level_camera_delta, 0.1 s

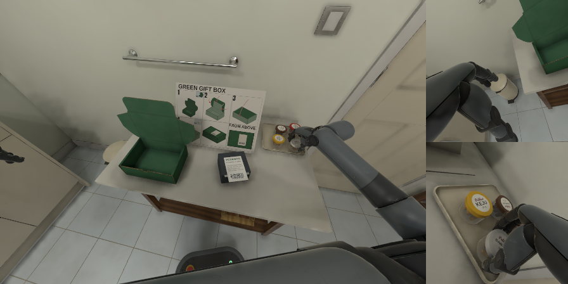R 419 541 475, 9 99 6, -22 -4 97, 52, tips 17 11 124, 26 78 125, 6 81 125, -13 40 67. L -526 311 161, 0 100 0, 14 0 -99, 96, tips 17 13 122, 29 -106 123, 6 -107 125, -13 -40 67. Base. Head -8 48. Camera 579, 0 74 67, 100 0 0

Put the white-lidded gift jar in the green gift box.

R500500500500500500484t500509499i500496500m500493499r500500497 L500500500t500500500r500500500 B500500500
